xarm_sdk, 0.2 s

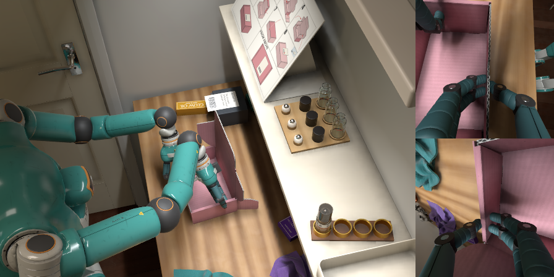R 545 -71 70, 19 -52 -83, 11 85 -51, 9, tips 0 -12 144, 12 16 146, -12 13 147. L 463 77 40, -6 -50 -87, -99 13 -1, 0, tips 0 11 143, 12 -3 145, -12 -3 143. Base. Camera 208 -948 1595, 21 58 -79, 91 -40 -6
right.set_servo_cartesian([545.4, -71.0, 69.6, -148.2, 12.5, -179.5])
right.set_gripper_position(62)
right.move_thumb(0.0, -11.5, 144.5)
right.move_index(11.5, 16.3, 146.3)
right.move_middle(-11.5, 13.3, 146.9)
left.set_servo_cartesian([462.7, 76.6, 39.8, -179.4, -30.0, -97.5])
left.set_gripper_position(0)
left.move_thumb(0.0, 10.8, 143.4)
left.move_index(11.5, -2.9, 145.3)
left.move_middle(-11.5, -3.0, 143.3)
base.move(0.0, 0.0, 0.0)

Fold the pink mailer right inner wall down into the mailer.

right.set_servo_cartesian([546.3, -72.2, 69.1, -153.8, 12.9, -181.2])
right.set_gripper_position(0)
right.move_thumb(0.0, 10.0, 132.1)
right.move_index(11.5, -2.3, 138.5)
right.move_middle(-11.5, -7.0, 137.1)
left.set_servo_cartesian([459.6, 78.8, 24.7, -180.3, -29.3, -97.1])
left.move_thumb(0.0, -10.1, 132.3)
left.move_index(11.5, 14.2, 137.0)
left.move_middle(-11.5, 11.4, 137.3)
base.move(0.0, -0.1, 0.0)
